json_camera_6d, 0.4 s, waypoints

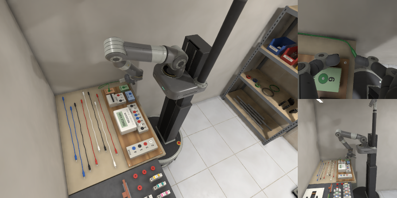R -191 -174 1450, -37 3 93, 88 -31 36, 31, tips 0 -28 158, 30 124 157, 0 26 160, -30 125 157. Base. Camera 1952, 11 -64 -76
{"arm": {"position": [-0.191, -0.174, 1.450], "rotation": [-0.298, -0.951, -0.088, 0.878, -0.309, 0.365], "gripper": 0.031, "thumb": [0.000, -0.028, 0.158], "index": [0.030, 0.124, 0.157], "middle": [0.000, 0.026, 0.160], "ring": [-0.030, 0.125, 0.157]}, "base": [0.000, 0.000, 0.000]}

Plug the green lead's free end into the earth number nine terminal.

{"arm": {"position": [-0.184, -0.184, 1.487], "rotation": [-0.366, -0.924, 0.110, 0.882, -0.306, 0.359], "gripper": 0.029, "thumb": [0.000, -0.027, 0.158], "index": [0.030, 0.124, 0.157], "middle": [0.000, 0.025, 0.160], "ring": [-0.030, 0.124, 0.157]}, "base": [-0.001, 0.000, 0.000]}
